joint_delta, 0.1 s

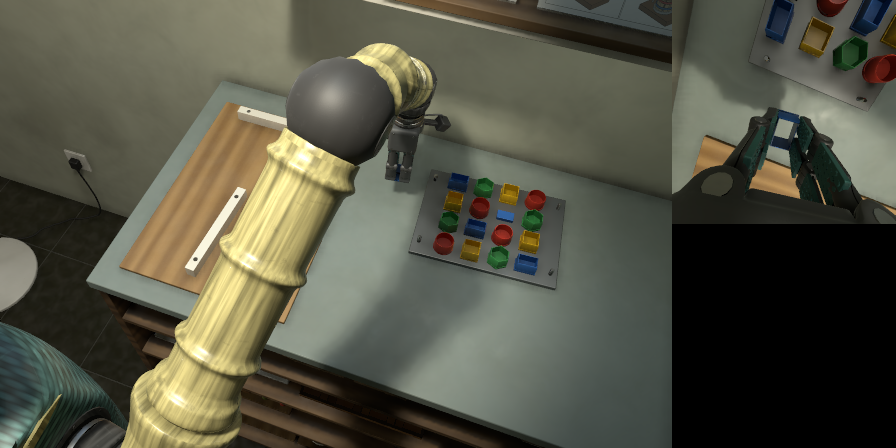R joints 137 14 0 88 -13 -49 82, 825 -363 95, 0 1 -100, -99 -11 0, 27. Torso joints 602. Base. Camera -14 -488 1091, 54 17 -82, 31 -95 1

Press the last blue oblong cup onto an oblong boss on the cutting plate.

R497528476480497494477498 B500500500
